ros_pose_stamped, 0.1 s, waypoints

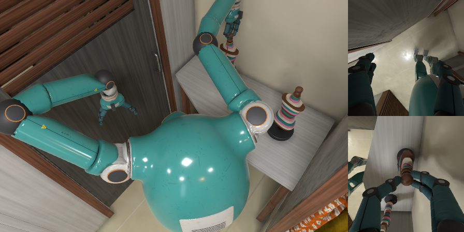R 549 -343 323, 1 -1 -100, 67 -74 1, 18, tips 0 -18 145, 12 18 146, -12 18 146. L 266 245 277, 6 8 -100, 6 -100 -8, 126, tips 0 75 145, 12 -74 147, -12 -74 147. Base. Camera -373 57 1113, 56 -4 -82, -22 -97 -10
right_pose: {position: {x: 0.5494, y: -0.3429, z: 0.3234}, orientation: {x: 0.933, y: 0.361, z: 0.002, w: 0.005}}
right_gripper: {position: 0.0184}
right_thumb: {thumb_x: 0.0000, thumb_y: -0.0177, thumb_z: 0.1446}
right_index: {index_x: 0.0115, index_y: 0.0177, index_z: 0.1458}
right_middle: {middle_x: -0.0115, middle_y: 0.0178, middle_z: 0.1462}
left_pose: {position: {x: 0.2663, y: 0.2454, z: 0.2767}, orientation: {x: -0.998, y: -0.030, z: -0.030, w: 0.040}}
left_gripper: {position: 0.1261}
left_thumb: {thumb_x: 0.0000, thumb_y: 0.0751, thumb_z: 0.1454}
left_index: {index_x: 0.0115, index_y: -0.0741, index_z: 0.1465}
left_middle: {middle_x: -0.0115, middle_y: -0.0741, middle_z: 0.1465}
base: {forward: 0.0000, left: 0.0000, turn_left: 0.000}

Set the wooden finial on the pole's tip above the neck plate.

right_pose: {position: {x: 0.5508, y: -0.3420, z: 0.3224}, orientation: {x: 0.999, y: 0.043, z: 0.003, w: 0.006}}
right_gripper: {position: 0.0041}
right_thumb: {thumb_x: 0.0000, thumb_y: -0.0073, thumb_z: 0.1407}
right_index: {index_x: 0.0115, index_y: 0.0095, index_z: 0.1437}
right_middle: {middle_x: -0.0115, middle_y: 0.0104, middle_z: 0.1437}
left_pose: {position: {x: 0.2674, y: 0.2461, z: 0.2776}, orientation: {x: -0.998, y: -0.028, z: -0.030, w: 0.037}}
base: {forward: -0.0002, left: -0.0001, turn_left: 0.000}
